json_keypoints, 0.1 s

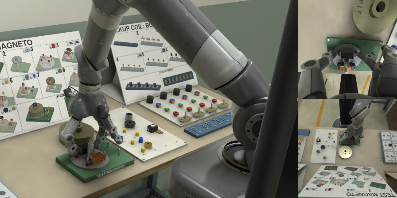R 569 49 46, 0 0 -100, 0 -100 0, 66, tips 0 -46 176, 30 105 171, 0 43 178, -30 108 170. Camera -412 871 778, 62 -68 -40, -70 -71 11
{"arm": {"points": [568.8, 48.8, 166.0, 569.4, 92.0, 46.1, 569.5, 6.1, 45.9], "thumb": [0.0, -46.2, 176.0], "index": [30.3, 105.2, 171.0], "middle": [0.0, 43.0, 178.0], "ring": [-30.3, 107.8, 170.3]}}

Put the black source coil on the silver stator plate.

{"arm": {"points": [568.7, 49.0, 161.9, 569.5, 84.8, 42.0, 569.5, 13.8, 41.8], "thumb": [0.0, -42.6, 175.3], "index": [30.3, 105.1, 171.1], "middle": [0.0, 36.2, 177.1], "ring": [-30.3, 114.1, 165.4]}}
